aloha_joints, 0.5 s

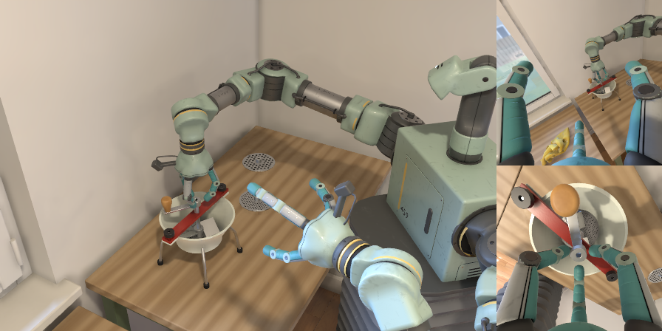R joints 105 47 -103 88 -114 108 -56, 539 -312 210, -1 0 -100, -49 -87 1, 34, tips 0 -25 146, 22 13 147, -22 12 147. L joints 64 56 -27 134 -102 52 -80, 430 101 477, 43 -90 -7, -88 -44 17, 142, tips 0 82 147, 71 -41 147, -71 -41 147. Torso joints 360. Base. Camera 627 788 1050, -16 -81 -56, -98 21 -1
[1.114, 0.969, -0.472, 2.331, -1.783, 0.907, -1.403, 1.00, 0.000, 0.082, 0.147, 0.071, -0.041, 0.147, -0.071, -0.041, 0.147, 1.837, 0.824, -1.795, 1.531, -1.996, 1.890, -0.974, 0.24, 0.000, -0.025, 0.146, 0.022, 0.013, 0.147, -0.022, 0.012, 0.147, 0.360, 0.000, 0.000, 0.000]

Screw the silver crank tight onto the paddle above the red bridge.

[1.114, 0.969, -0.472, 2.331, -1.783, 0.907, -1.403, 1.00, 0.000, 0.082, 0.147, 0.071, -0.041, 0.147, -0.071, -0.041, 0.147, 1.904, 0.811, -1.907, 1.531, -1.905, 1.803, -2.132, 0.24, 0.000, -0.025, 0.147, 0.021, 0.013, 0.146, -0.022, 0.012, 0.147, 0.360, 0.000, 0.000, 0.000]
